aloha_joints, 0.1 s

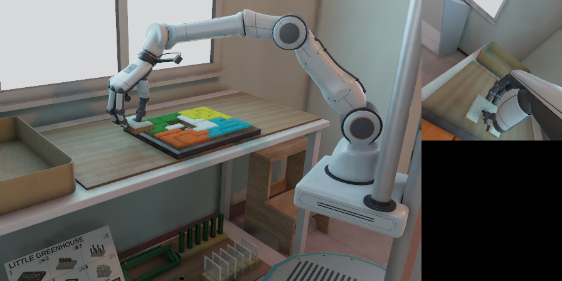R joints -18 37 65 15 70 -87, 702 339 105, 0 0 -100, 30 95 0, 28, tips 21 41 176, 34 90 178, 8 90 178, -15 61 79, -31 60 73. Torso joints 360. Base. Camera -190 1336 570, 47 -80 -37, -85 -52 4
[-0.317, 0.644, 1.127, 0.265, 1.227, -1.513, 0.21, 0.021, 0.041, 0.176, 0.034, 0.090, 0.178, 0.008, 0.090, 0.178, -0.015, 0.061, 0.079, -0.031, 0.060, 0.073, 0.360, 0.000, 0.000, 0.000]

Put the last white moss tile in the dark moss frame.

[-0.318, 0.613, 1.174, 0.268, 1.171, -1.444, 0.10, 0.022, 0.060, 0.171, 0.033, 0.082, 0.176, 0.008, 0.080, 0.174, -0.015, 0.062, 0.079, -0.031, 0.060, 0.073, 0.360, 0.000, 0.000, 0.000]
